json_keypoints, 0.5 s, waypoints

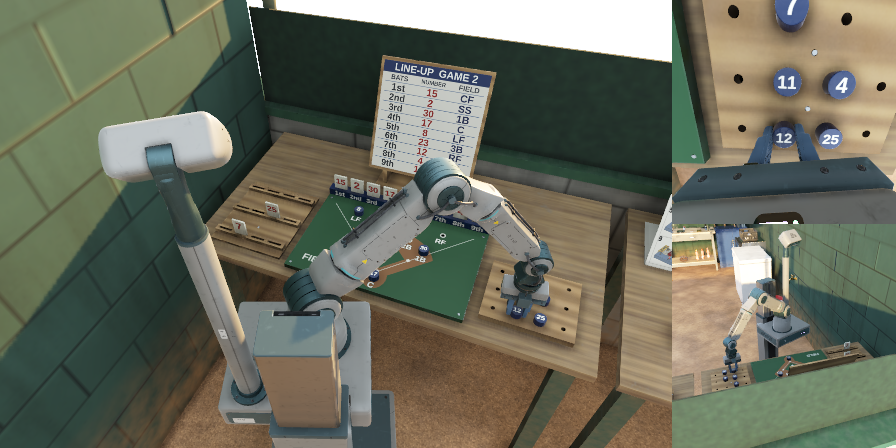R 191 -531 836, 0 -1 -100, -24 -97 1, 30. Base. Camera -600 -130 1990, 70 7 -71, 4 -100 -5
{"arm": {"points": [190.8, -529.9, 956.4, 197.0, -506.2, 836.2, 185.2, -554.9, 836.5]}, "base": [0.0, 0.0, 0.000]}

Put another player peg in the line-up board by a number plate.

{"arm": {"points": [229.8, -509.1, 1004.9, 232.3, -499.5, 884.9, 227.4, -519.6, 884.9]}}
